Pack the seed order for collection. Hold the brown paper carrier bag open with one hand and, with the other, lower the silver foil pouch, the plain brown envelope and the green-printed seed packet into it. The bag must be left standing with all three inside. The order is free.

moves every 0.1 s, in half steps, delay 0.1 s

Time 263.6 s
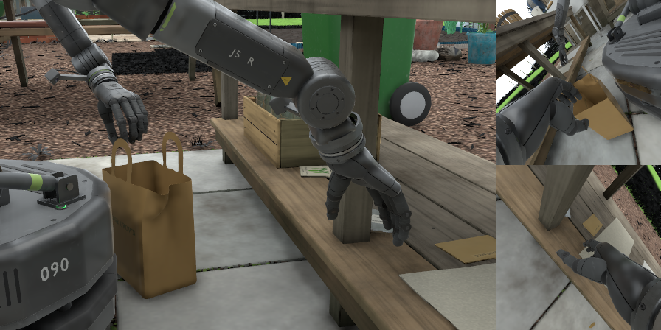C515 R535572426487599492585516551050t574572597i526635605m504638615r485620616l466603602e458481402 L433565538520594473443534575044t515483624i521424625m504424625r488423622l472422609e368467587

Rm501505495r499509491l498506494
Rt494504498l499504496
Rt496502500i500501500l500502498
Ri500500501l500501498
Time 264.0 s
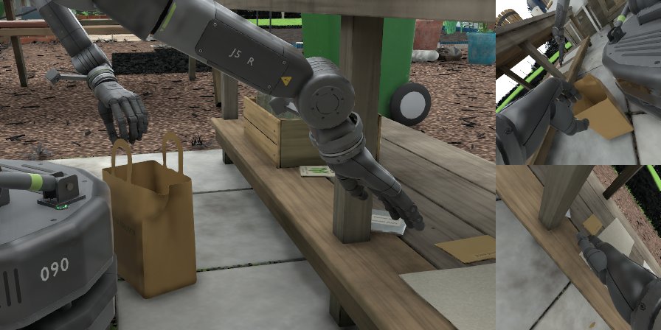C515 R535572426487599492585516551030t559603574i527643597m504653602r482645598l461620589e458481402 L433565538520594473443534575044t515483624i521424625m504424625r488423622l472422609e368467587

Ri500500501l500501498
Ri500501498
Rl499502498
Ri500502498
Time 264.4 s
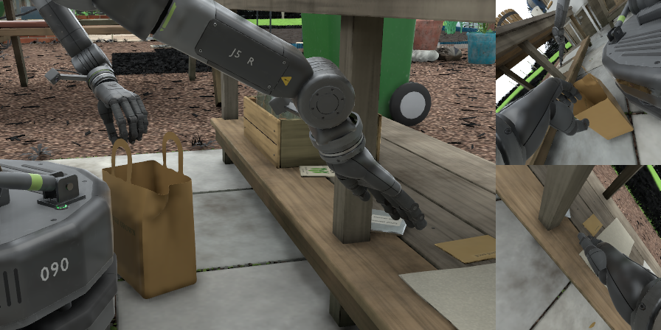C515 R535572426487599492585516551030t556604574i527644597m505653602r482645597l461622586e458481402 L433565538520594473443534575044t515483624i521424625m504424625r488423622l472422609e368467587

Ri500502498
hold
Ri500502498
hold
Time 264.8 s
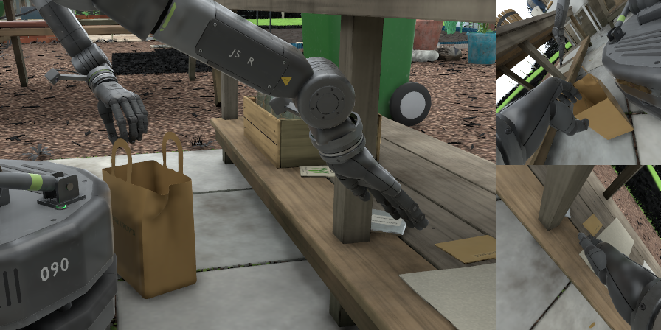C515 R535572426487599492585516551030t556604574i527645596m505653602r482645597l460623585e458481402 L433565538520594473443534575044t515483624i521424625m504424625r488423622l472422609e368467587

hold
R515508510i500499500 L501520494t500495500i500505500m500505500r500505500l500505500
R533520523502502498500i500499501 L505544487
R552532534502504496500i500498502 L506558481i500505500m500505500r500505500l500505500
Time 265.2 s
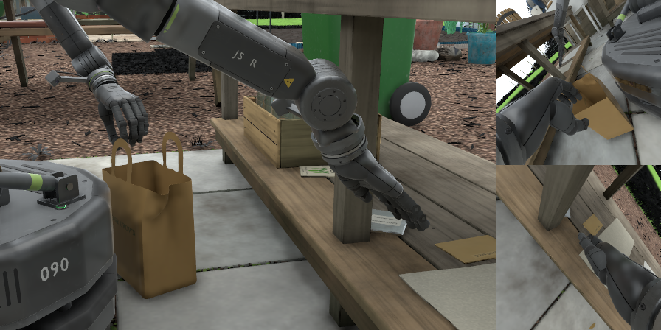C515 R537574427487599492585515551031t556604574i527645595m505653602r482645597l460623585e458481403 L433567538521594473444534575039t515481624i521427625m504426625r488426622l472424609e368468586

R561536540504504496500i500498502 L506556485t500496500i500505500m500505500r500505500l500505500
R565536541503502494500 L505546487i500505500m500505500r500505500l500505500
R561536540 L505536489t500496500i500505500m500505500r500505500l500505500e504534467
R554534536501502494500i500500501 L501520494t500496500i500505500m500505500r500505500l500505500
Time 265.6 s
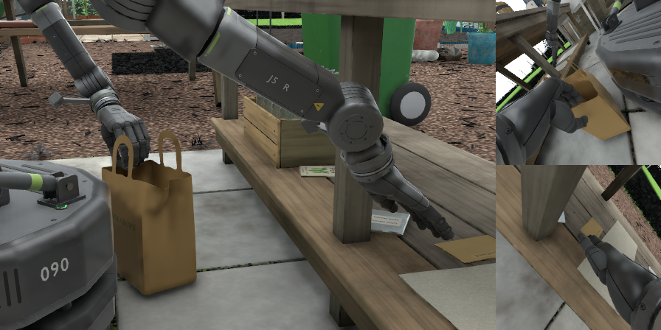C515 R549582435489599495586512549030t556604574i527643597m505653602r482645597l460623585e470487413 L435578535520594473444534575029t515476624i521433625m504432625r488432622l472430609e372477578

R548528533 Lt500496500i500505500m500505500r500505500l500505500
R539522526502502496500i500501500 Lt500496500i500505500m500505500r500505500l500505500
R532518521 Lt500496500i500505500m500505500r500505500l500505500
R517522510i500501498 Lt500495500i500505500m500505500r500505500l500505500
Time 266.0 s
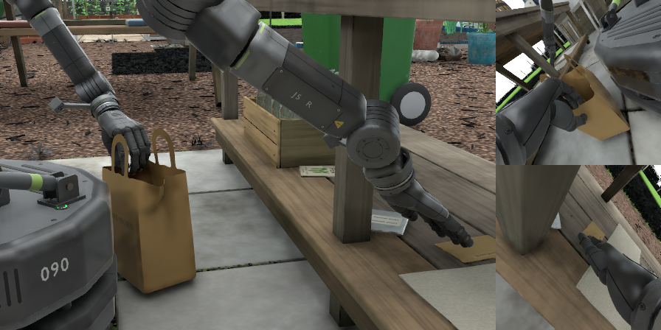C515 R559588441492600496587510548030t556604574i527644597m505653602r482645597l460623585e480490426 L435580534520594473444534575018t515472624i521439625m504438625r488438622l472437609e371480576

R507526505i500502498 Lt500495500i500505500m500505500r500505500l500506500
R498524498 Lt500495500i500506500m500506500r500505500l500506500
R494516499498500500500i500499501 Lt500495500i500506500m500506500r500505500l500506500
R492510497498500502500i500499501m499497503 L500498500t500495500i500506500m500506500r500505500l501506500
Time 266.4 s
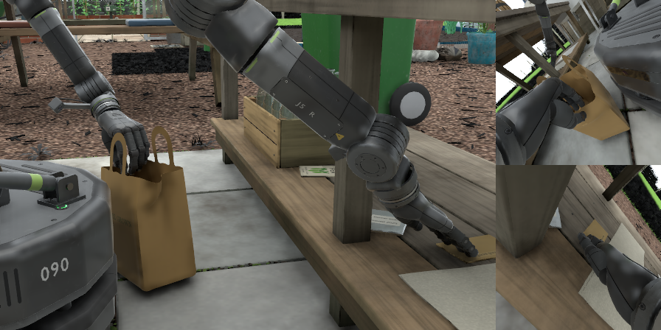C515 R561592442493600496587508548032t556604574i527646594m505656599r482645597l460623585e487490435 L435580534521594473444534575006t515466624i521445626m504445626r488444622l472444609e371480576

R492506499i500499501m498495506 Lt500495500i500507499m500506500r500506500l501506500
Ri500499501m498495506r500499501 Lt500493499i500507498m500506499r500506500
Rr500499502 Lt500492499
Rm498495506r500498502 Lt500493498m500502499
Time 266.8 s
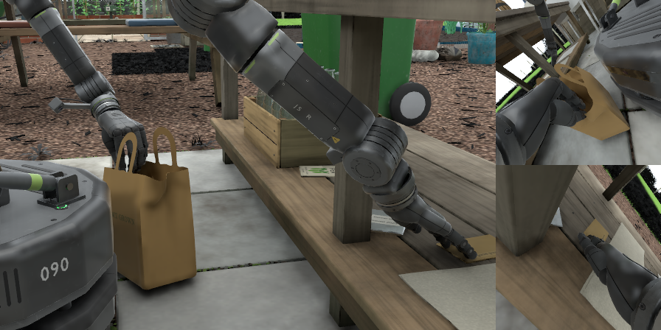C515 R561593442494600496587508548032t556604574i527644596m504657597r482645597l460623585e488490437 L435580534520594473443534575001t515466626i521450626m504451626r487451622l473450609e371480576

Rr500498503 Lt501487496i499505498m500504498
R487506495495500511500r500501499 Lt502482494i499507497m501506497r500501500
R475510489490500517500m499495506 Lt502483494i499507497m501507497
R470514485490500519500m499495506r501502498
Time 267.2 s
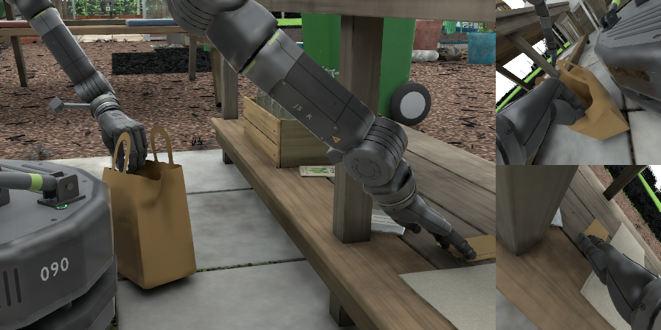C515 R560593442492600495587509548032t556604574i527644596m504658596r482646596l460623585e488490437 L435580534521594473444534575000t513460624i521454624m504452626r488453622l473451609e371480576

R473516489i500497503m499495506r501502498
R477518494497500510500i500496505m500496506r501502497
R478518498499500508500i501496505m500496506r500502497
R476520501499500506500m500496506r500499501
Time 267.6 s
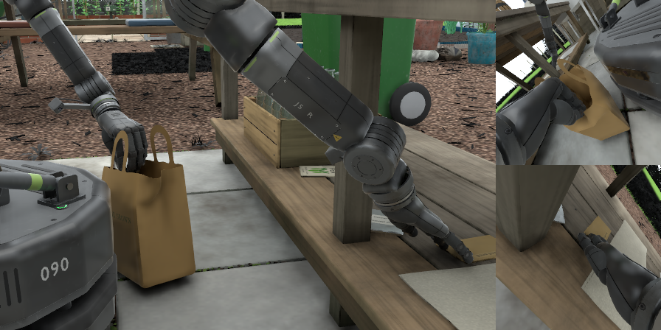C515 R558594441490599494587512548036t556604574i527648591m504662589r482651590l460623585e488490436 L435580534520594473443534575000t513460624i521454624m505453625r488453622l473451609e372480575

R476520503500500502500i501496506m500496506r499496505
R470520501500500502500i502496506r499496506
R462518500500500502500r499496506
R452516499i503496506m501496506
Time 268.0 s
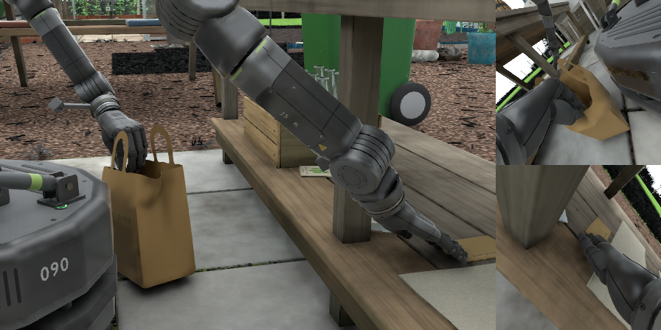C515 R556595441495600497588506547037t556604574i527649590m504663589r482651590l460623585e484492435 L435580534520594473444534575000t513460624i521454624m505453625r488453622l473451609e372480575

R441516496m501496506r499496506
R433512493497498508500i501498502m502496506
R427512492i499500500m503496506r501496506
R426512490i498502497m504496506r502496506
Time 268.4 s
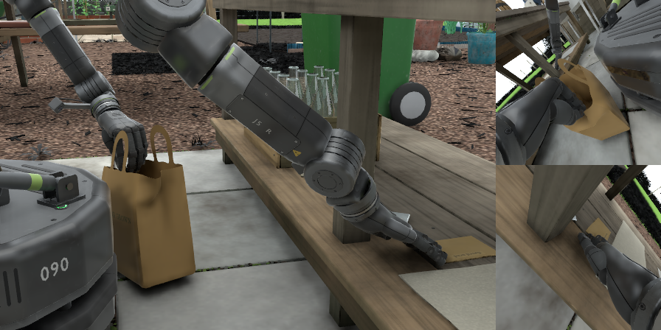C515 R547596441497600497588504547036t556604574i529647593m504662589r481651590l460623585e473495429 L435580534521594473443534575000t513460624i521454624m505453625r488453622l473451609e371480576

R433512491i497502497m504496506r503496506
R441512493m504496506
R451510493i498502497r502496506
R461510494i500502497m502496506
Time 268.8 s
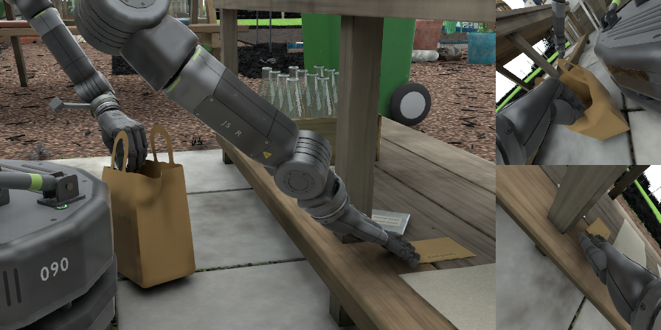C515 R537596440497600497588504547037t556604574i526648591m505663588r483651590l460623585e463495422 L435580534521594473444534575000t513460624i521454624m505453625r488453622l473451609e371480576

R469510495i502501498m501496506r500496506
R477504496i504500500m499496506r499496506
R486492498i504497504m497496506r497496506
R490480497i500496506m496496506r496496506
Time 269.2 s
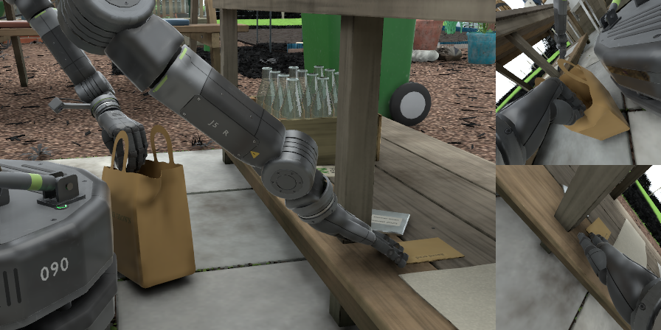C515 R533596440496600497588505548037t556604574i528649589m505662589r483651590l460623585e458495420 L435580534520594473444534575000t513460624i521454624m505453625r488453622l473451609e372480576

R494472497i498497504m496497505
R498462498i498498503m498498504
R500450498i499501498m501498504r501500500
R500454500i500502498m503496506r503500500
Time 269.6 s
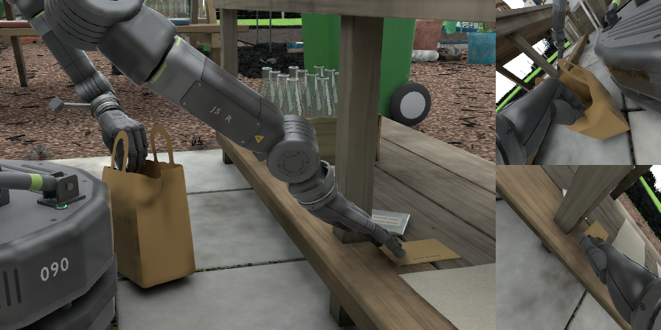C515 R533590439493600496587508548033t556604574i527644596m501659595r479647596l460623585e456493417 L435580534520594473443534575000t513460624i521454624m505453625r488453622l473451609e371480576

R498472498m503497504
R498490500i500502498m501499501
Ri500500499m500499501r501499501
Rm500498502
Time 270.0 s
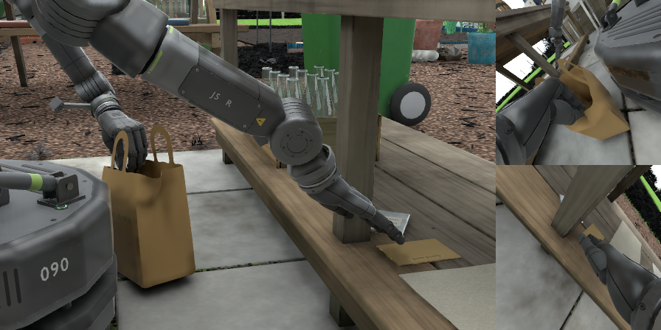C515 R532585439492600496587509548032t556604574i527647593m504656599r482647596l460623585e453491414 L435580534520594473443534575000t513460624i521454624m505453625r488453622l473451609e371480576

Ri500502498r500499502
Ri500502498
hold
Ri500500499r500502498
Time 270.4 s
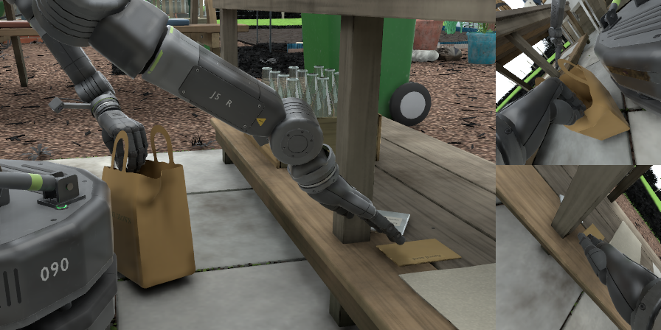C515 R532585439492600496587509548031t556604574i527646594m504653602r482645597l460623585e453491414 L435580534520594473443534575000t513460624i521454624m505453625r488453622l473451609e371480576

Ri500501498
hold
Ri500502498r500502498
hold
Rr500502498
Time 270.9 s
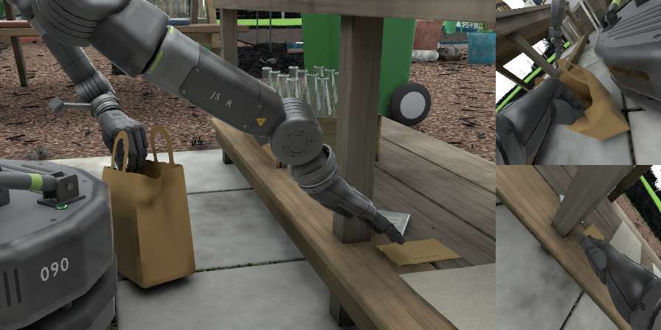C515 R532585439492600496587509548030t556604574i527645596m504653602r482647596l460623585e453491414 L435580534520594473443534575000t513460624i521454624m505453625r488453622l473451609e371480576

Rr500499500
Rr500499500
R508498503500502500500i500499501r500502497
R531502511500504500500r500502498
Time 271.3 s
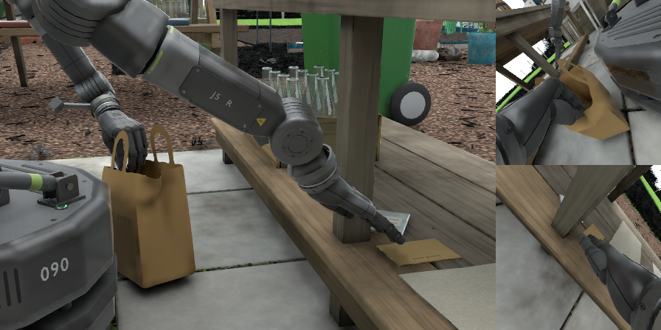C515 R532585439492600496587509548031t556604574i527646594m504653602r482645597l460623585e453491414 L435580534520594473443534575000t513460624i521454624m505453625r488453622l473451609e371480576

R554506518500508500500i500499501
R565508523500510500500i500498502r500502498
R557510520500510500500
R534518512
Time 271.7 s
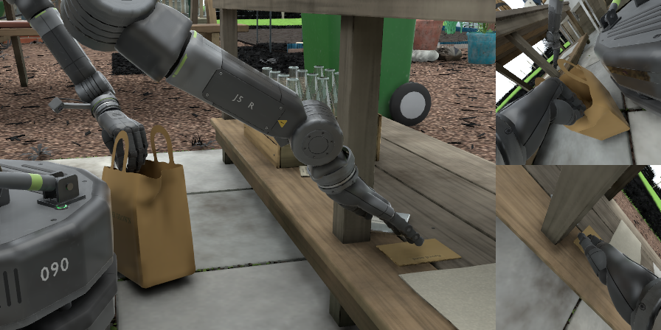C515 R541587442492600496589509544030t556604574i527645596m504653602r482647595l460623585e461493419 L435580534520594473443534575000t513460624i521454624m505453625r488453622l473451609e371480576

R510528503r499502498
R500532500
R498532498
R496532500m500498503r500498502
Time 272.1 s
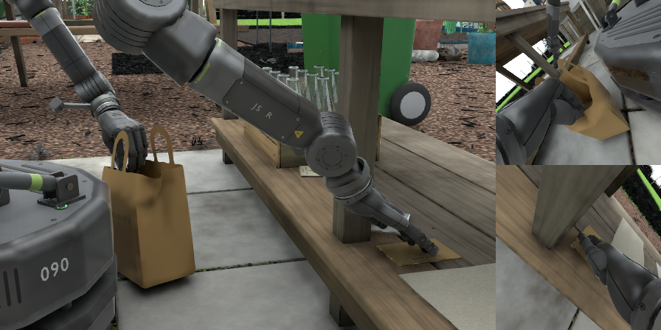C515 R546592444492600497591509541030t556604574i527643597m504655600r482648593l460623585e468495425 L435580534520594473444534575000t513460624i521454624m505453625r488453622l473451609e371480576

R494532499m500497504r501497503
Rr501497504
R487520495i500498503m499496506r501495506
R485516496i500498503r501496505
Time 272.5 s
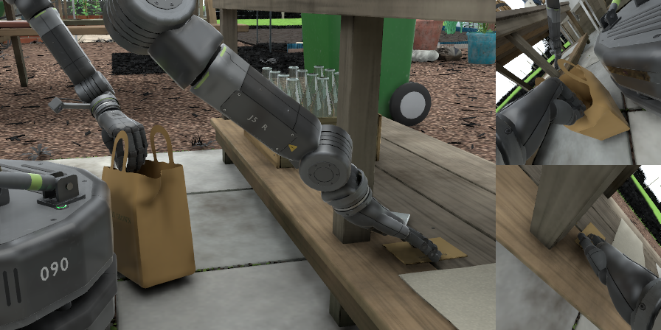C515 R547595444496600498591504541035t556604574i527646593m505660593r482648593l460623585e470495428 L435580534521594473444534575000t513460624i521454624m505453625r488453622l473451609e372480575

R481516496m499496506r501496506
R477514496i500496505
R471514495m499496506r500496506
R465514492r500497504
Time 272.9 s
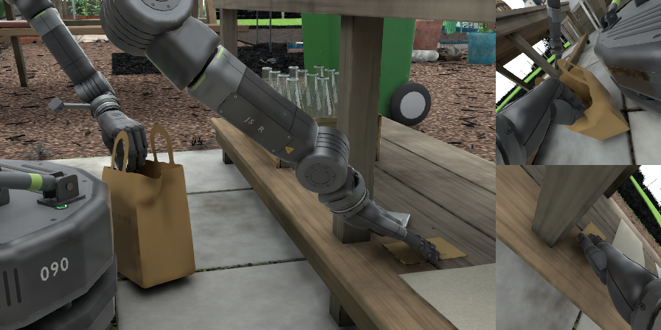C515 R546596444497600498591504541036t556604574i527648591m504661591r482649592l460623585e469496427 L435580534521594473444534575000t513460624i521454624m505453625r488453622l473451609e372480575

R459514491r500499502
R451514489i501496505r500500499
R440514487i502496506r500501499
R432514483i502496506m500496506r501498503
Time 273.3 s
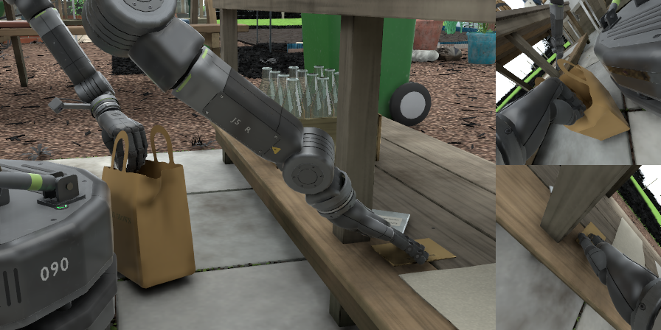C515 R541596443497600498591504541036t556604574i527648591m504662591r482650591l460623585e463496424 L435580534521594473444534575000t513460624i521454624m505453625r488453622l473451609e372480575

R426512484i502496506r501496506
R422512483i502496506m500496506r501496506e444500488
R420512483m500496506r501496506
R424512484i502497505
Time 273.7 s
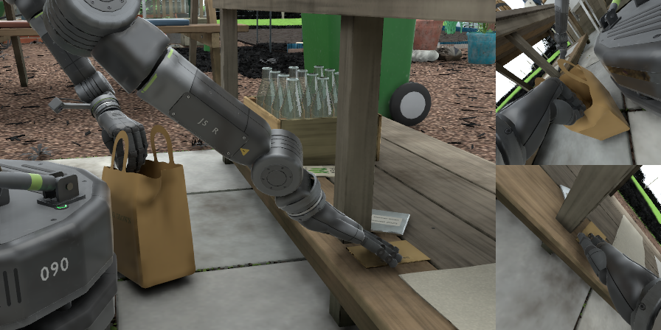C515 R529596441497600498591504541036t556604574i527648591m504662590r482650591l460623585e452495420 L435580534521594473443534575000t513460624i521454624m505453625r488453622l473451609e372480575

R434512485r500496505
R446512486
R456512489i501498503r499496506
R465514492i501499502m500496506
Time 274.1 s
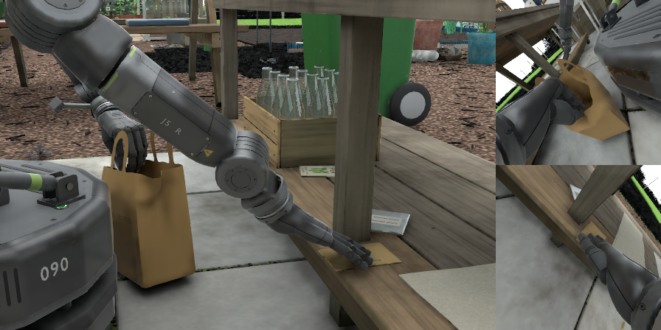C515 R518596439497600498591504541036t556604574i528648591m505662590r482650591l460623585e443494417 L435580534521594473444534575000t513460624i521454624m505453625r488453622l473451609e372480575

R475508493i500499501m499496506r498495506
R483496494r498496506
R489484495i500499501
R492476497i500502497m500496506r499495506
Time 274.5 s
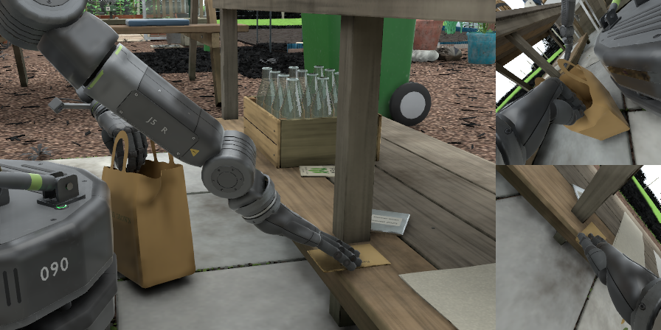C515 R514595438496600498591505542035t556604574i527647592m504661592r481649593l460623585e440493416 L435580534521594473444534575000t513460624i521454624m505453625r488453622l473451609e372480575

R496466496i501502498m501496506r501497504
R500452498m501495506r502499501
R500452500i500500499m501496505
R498470500i499498502r501501498
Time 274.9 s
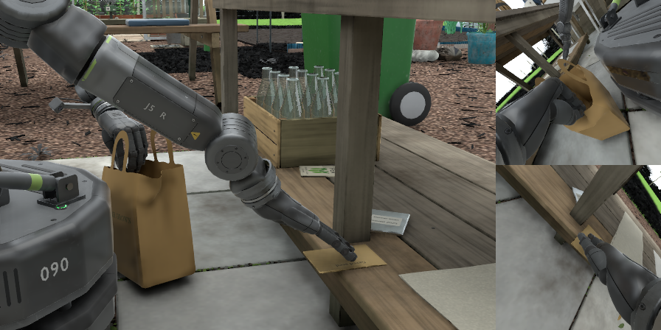C515 R513589438492600497591508542033t556604574i528647592m504656599r482645598l460623585e435492415 L435580534520594473443534575000t513460624i521454624m504453625r488453622l473451609e372480576

Ri499497504m500499501r500500499
hold
R500498500i500498503r500500501
Rr500499501
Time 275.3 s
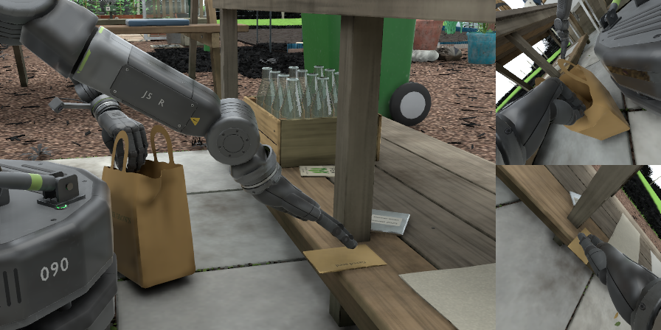C515 R513585438492600496591509542030t556604574i527645595m505653602r482645597l460623585e433491415 L435580534520594473443534575000t513460624i521454624m504453625r488453622l473451609e372480576

Rr500500501
hold
hold
Rr500502498
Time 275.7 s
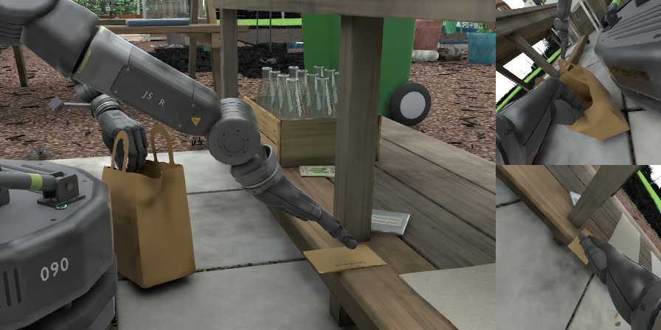C515 R513585438492600496591509542030t556604574i527644597m505653602r482645597l460623585e434491415 L435580534520594473443534575000t513460624i521454624m505453625r488453622l473451609e372480575

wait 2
Rr500502498
hold
Rr500502498
Rr500500499
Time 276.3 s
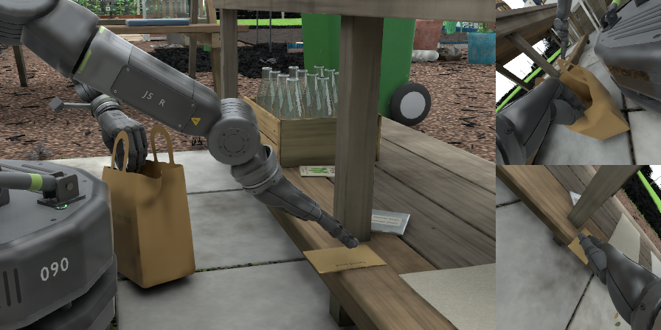C515 R513585438492600496591509542030t556604574i527644597m505653602r482647595l460623585e434491415 L435580534520594473443534575000t513460624i521454624m505453625r488453622l473451609e372480575

hold
Rr500502497
Rr500502498
hold
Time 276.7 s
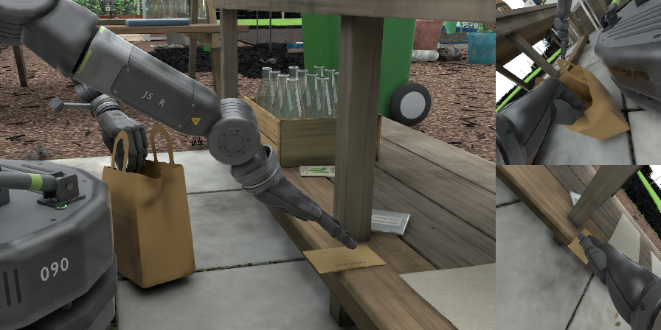C515 R513585438492600496591509542030t556604574i527644597m505653602r482646597l460623585e434491415 L435580534520594473443534575000t513460624i521454624m505453625r488453622l473451609e372480575

Rr500502498
hold
hold
Rr499502498
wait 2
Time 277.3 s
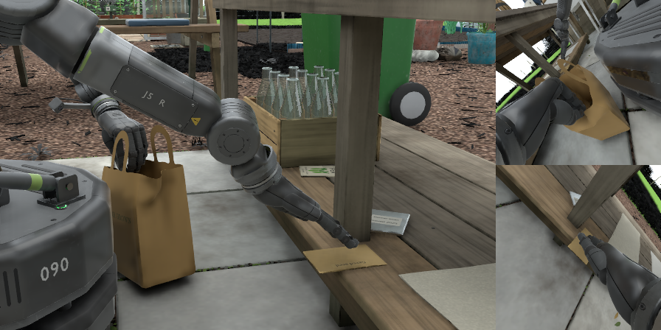C515 R513585438492600496591509542030t556604574i527644597m505653602r482647595l460623585e434491415 L435580534520594473443534575000t513460624i521454624m504453625r488453622l473451609e372480575

Rr500498502
Rr501497503
Rr501497504
hold
hold
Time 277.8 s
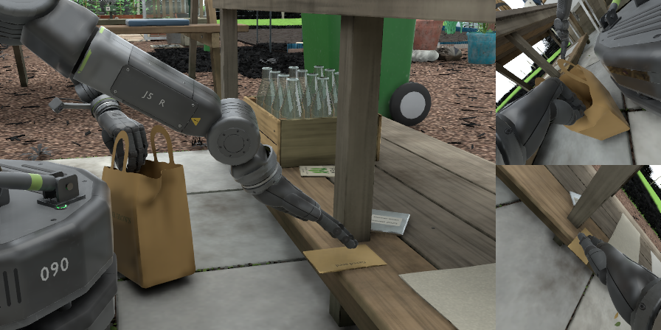C515 R513585438492600496591509542030t556604574i527644597m505653602r482646596l460623585e434491415 L435580534520594473443534575000t513460624i521454624m505453625r488453622l473451609e372480575

hold
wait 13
Re514488478
Re531474456
Re542464445
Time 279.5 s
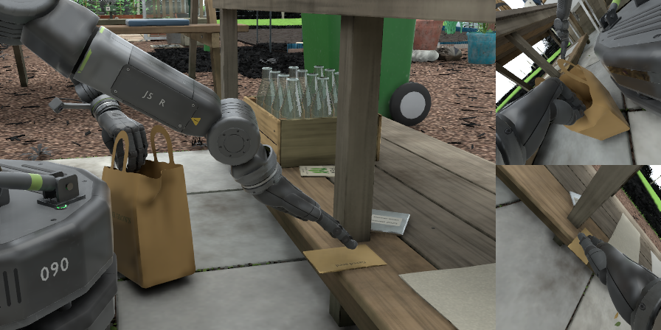C515 R513586438492600497591509542030t556604574i527644597m505653602r483645597l460623585e434491414 L435580534520594473444534575000t513460624i521454624m505453625r488453622l473451609e372480575

Re545464453
Re544468461
Re543470467
Re541474473
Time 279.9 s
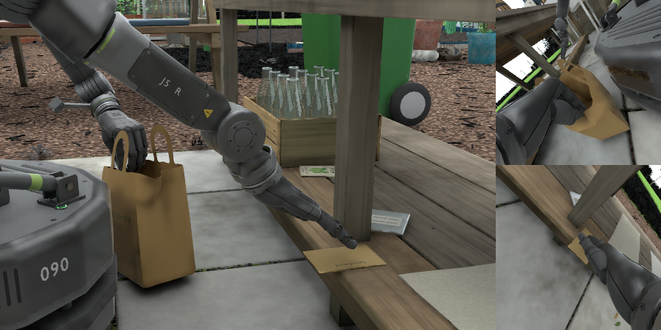C515 R513585438492600496590509542030t556604574i527644597m505653602r483645597l460623585e443484404 L435580534520594473443534575000t513460624i521454624m505453625r488453622l473451609e372480575

Re540476477
Re538478482
Re536480484
Re535482488
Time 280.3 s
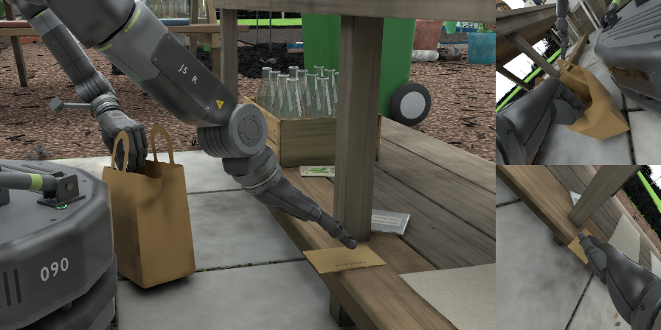C515 R513586438492600496590509542030t556604574i527644597m505653602r483645597l460623585e450479399 L435580534520594473444534575000t513460624i521454624m505453625r488453622l473451609e372480575

Re533482490
Re533482490
R487492511500504500500
R473484531500510500500e474506499
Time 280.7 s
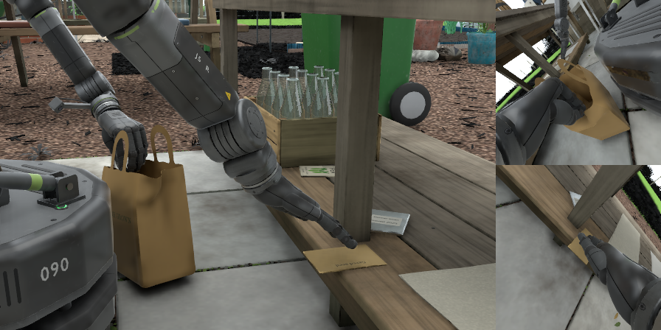C515 R513585438492600496590509542030t556604574i527644597m505653602r483645597l460623585e457475397 L435580534521594473444534575000t513460624i521454624m505453625r488453622l473451609e372480575

R458476559500518500500e443522512
R451476580500522500500e427536528
R453478602500526500500e421554551
R466484610500528500500e431564570
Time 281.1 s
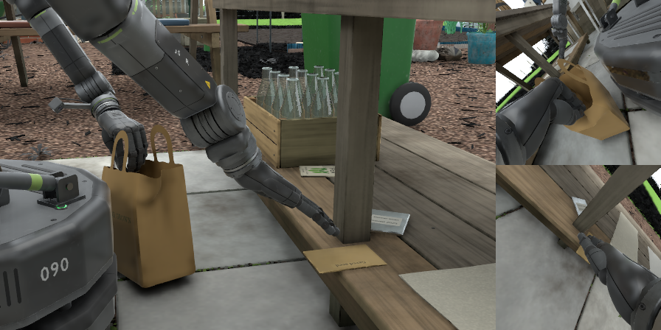C515 R506582448491600497594509532030t556604574i527644597m505653602r483645597l460623585e447479399 L435580534521594473444534575000t513460624i521454624m504453625r488453622l473451609e371480576

R473488618500530500500e457564579
R477492617500530500500e488556574
R493494618500532500500e524552574
R517500613500534500500e549552583
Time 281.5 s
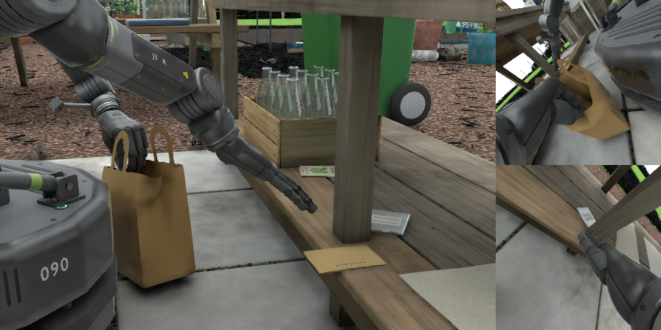C515 R500580471491600499599509512030t556604574i527644597m505653602r483645597l460623585e438491413 L435580534521594473444534575000t513460624i521454624m505453625r488453622l473451609e372480575

R540502610500534500500e565548593
R554506605500536500500e568544607
R569508593500536500500e567534611
R585508575500536500500e563524612
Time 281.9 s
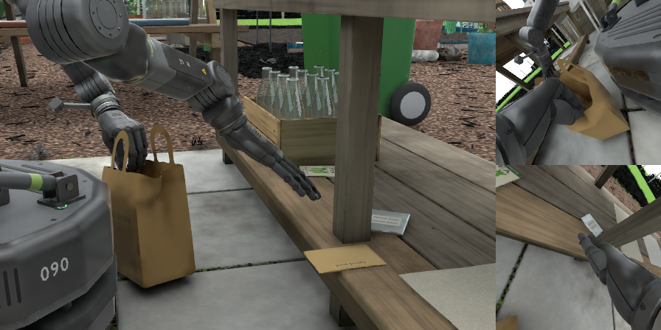C515 R507581493491600501599509488030t556604574i527644597m505653602r483645597l460623585e449501432 L435580534520594473443534575000t513460624i521454624m504453625r488453622l473451609e371480575

R596510546500532500500
R600510517500526500500
R594510494500518498500
R583508483500512498500
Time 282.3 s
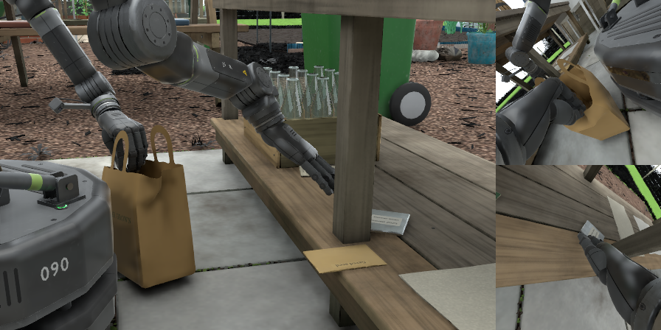C515 R525583504491600503594509466030t556604574i527644597m505653602r483645597l460623585e462504451 L435580534520594473443534575000t513460624i521454624m505453625r488453622l473451609e371480576

R566506479
R550504478
R530502483
R511500491500502500500
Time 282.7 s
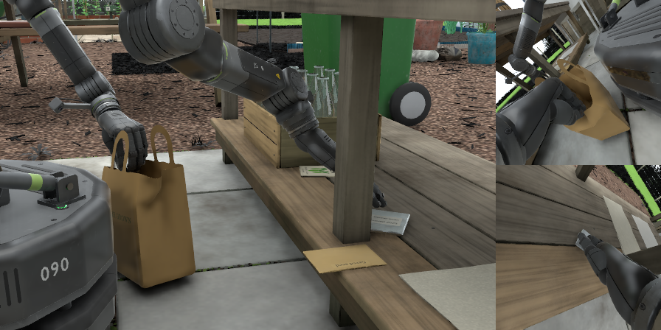C515 R539585500492600503592509461030t556604574i527644597m505653602r483645597l460623585e470502455 L435580534520594473443534575000t513460624i521454624m504453625r488453622l473451609e371480576

hold
hold
hold
hold
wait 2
